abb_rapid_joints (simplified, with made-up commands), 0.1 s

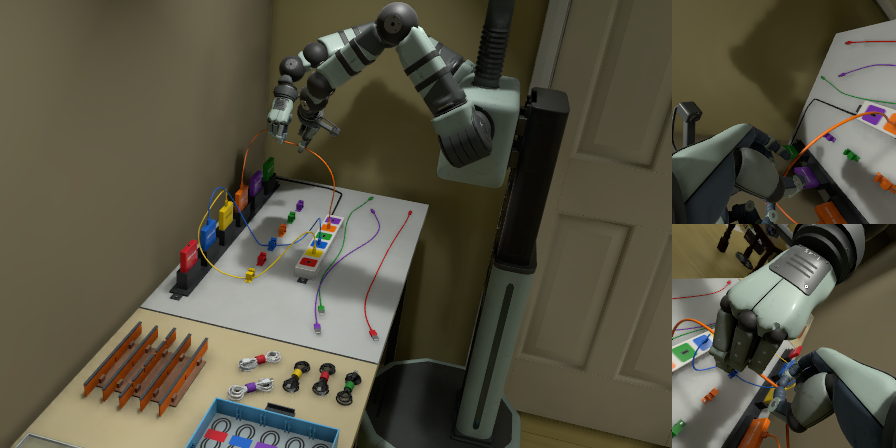R joints 118 8 48 71 13 -45 -84, 555 30 261, 0 0 -100, 2 100 0, 0, tips 14 33 91, 16 44 92, 5 38 53, -8 36 47. L joints 144 -10 -1 108 -45 -9 -74, 493 29 261, 33 -1 -94, 3 100 0, 14, tips 13 -21 104, 13 -58 105, 6 -36 62, -8 -34 55. Torso joints 769. Base. Camera 52 1710 945, 17 -87 -46, -97 -24 10
T_ROB_R: MoveAbsJ [117.5,8.1,47.7,70.6,13.1,-45.0,-83.6], v10, fine, tool0;
T_ROB_R: g_MoveTo 0.0;
T_ROB_R: Set_thumb [14.3,32.8,90.8];
T_ROB_R: Set_index [16.1,44.1,91.9];
T_ROB_R: Set_middle [5.4,37.6,52.6];
T_ROB_R: Set_ring [-8.4,35.8,46.9];
T_ROB_L: MoveAbsJ [144.5,-9.9,-1.0,107.8,-44.5,-8.5,-73.6], v10, fine, tool0;
T_ROB_L: g_MoveTo 13.9;
T_ROB_L: Set_thumb [12.6,-20.7,104.4];
T_ROB_L: Set_index [12.6,-58.1,105.0];
T_ROB_L: Set_middle [5.7,-36.3,61.8];
T_ROB_L: Set_ring [-8.4,-33.5,55.3];
Set_torso [768.7];
Set_base [0.0,0.0,0.0];

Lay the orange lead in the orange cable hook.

T_ROB_R: Set_thumb [15.8,40.4,86.9];
T_ROB_R: Set_index [17.3,36.9,87.6];
T_ROB_R: Set_middle [5.4,37.3,52.9];
T_ROB_R: Set_ring [-8.3,35.8,46.8];
T_ROB_L: MoveAbsJ [144.6,-10.1,-0.9,107.9,-44.4,-8.4,-73.3], v10, fine, tool0;
T_ROB_L: g_MoveTo 11.3;
T_ROB_L: Set_thumb [12.6,-23.7,104.4];
T_ROB_L: Set_index [12.6,-56.0,105.0];
T_ROB_L: Set_middle [5.7,-36.4,61.9];
T_ROB_L: Set_ring [-8.4,-33.3,55.7];
Set_base [-0.1,0.1,0.0];
